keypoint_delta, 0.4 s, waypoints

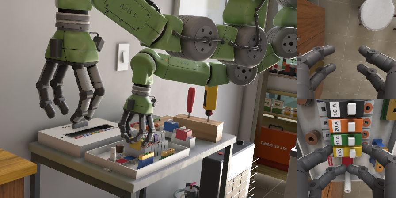R -17 403 1240, -8 99 -8, 80 2 -59, 43, tips 18 -28 147, 18 31 147, -18 7 141, -18 -7 141. L -131 188 718, 0 100 0, 87 0 -50, 39, tips 18 28 146, 18 -27 146, -18 -27 146, -18 28 147. Base. Camera 1313, 2 21 98, 100 -8 0

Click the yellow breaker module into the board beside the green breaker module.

R500502500485500513517501489t500489500i500512499m500525505r500475505 L499500500497501503504501498t500500500i500500500m500500500r500500500 B500500500
